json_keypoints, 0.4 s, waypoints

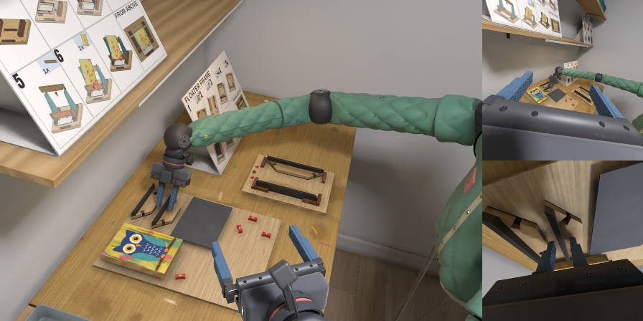R 928 -5 40, 1 44 -90, -100 2 0, 28. L 568 485 507, 56 -83 -7, -82 -56 6, 110. Base. Camera 504 957 1008, 17 -78 -60, -95 -28 10
{"right": {"points": [926.9, -58.1, 147.5, 952.1, -5.7, 39.9, 904.5, -4.7, 39.7]}, "left": {"points": [500.9, 584.7, 515.8, 514.3, 448.9, 511.4, 621.5, 522.0, 503.5]}, "base": [0.0, 0.0, 0.000]}

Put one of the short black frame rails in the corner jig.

{"right": {"points": [927.5, -57.7, 147.0, 939.0, -5.1, 39.3, 919.0, -4.7, 39.2]}, "left": {"points": [501.1, 584.5, 515.8, 514.4, 448.8, 511.4, 621.7, 521.8, 503.4]}}
